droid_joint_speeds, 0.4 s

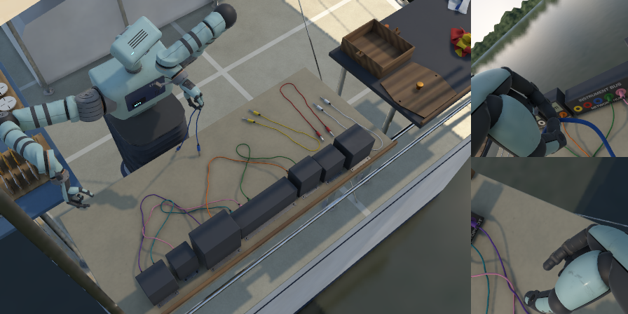R joints 120 131 -98 123 -98 72 -77, 438 -422 219, 56 66 -50, 18 -68 -71, 18, tips 13 18 105, 13 61 105, 5 37 62. L joints 155 60 -92 123 -126 112 -101, 429 73 351, 29 -4 -96, -89 -38 -25, 0, tips 14 -32 91, 16 -44 92, 5 -38 53. Torso joints 170. Base. Camera 1367 -400 1628, -45 30 -84, 60 80 -3

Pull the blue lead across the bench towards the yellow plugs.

[0.00, 0.00, 0.00, 0.00, 0.00, 0.00, 0.00, 0.77, 0.000, 0.000, 0.000, 0.000, 0.000, 0.000, 0.000, 0.000, 0.000, -0.04, 0.06, -0.11, 0.14, -0.05, 0.11, 0.17, 1.00, 0.000, 0.000, 0.000, 0.000, 0.000, 0.000, 0.000, 0.000, 0.000, 0.000, 0.000, 0.000, 0.000]
